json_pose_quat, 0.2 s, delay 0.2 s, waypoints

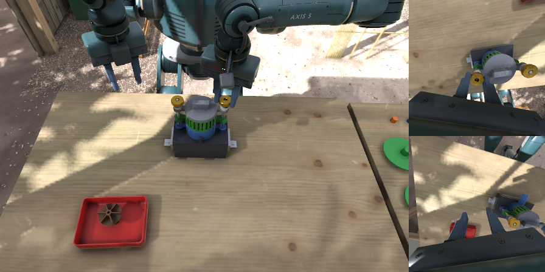R 370 -164 220, 1 0 -100, -45 89 0, 42. L 393 63 190, 0 0 -100, -37 -93 0, 28. Base. Camera 822 7 640, -58 1 -81, -1 100 2
{"right": {"position": [0.370, -0.164, 0.220], "rotation": [0.004, -0.230, 0.973, -0.001], "gripper": 0.042}, "left": {"position": [0.393, 0.063, 0.190], "rotation": [0.000, -0.982, 0.189, 0.002], "gripper": 0.028}, "base": [0.000, 0.000, 0.000]}

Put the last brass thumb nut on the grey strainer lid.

{"right": {"position": [0.370, -0.163, 0.220], "rotation": [0.004, -0.223, 0.975, -0.002]}, "left": {"position": [0.393, 0.063, 0.189], "rotation": [-0.003, -0.777, 0.630, 0.002], "gripper": 0.018}}
